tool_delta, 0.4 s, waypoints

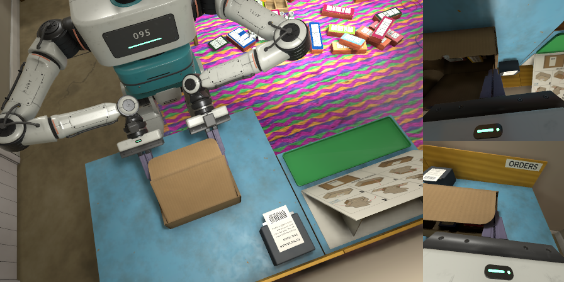R -241 801 252, 27 56 -78, -95 3 -30, 2. L -35 799 323, 29 55 -78, 93 4 38, 2. Base. Camera 917, -8 89 45, 100 9 0

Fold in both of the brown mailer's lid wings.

R498500501500503500502 L505500501500499500502 B500500500
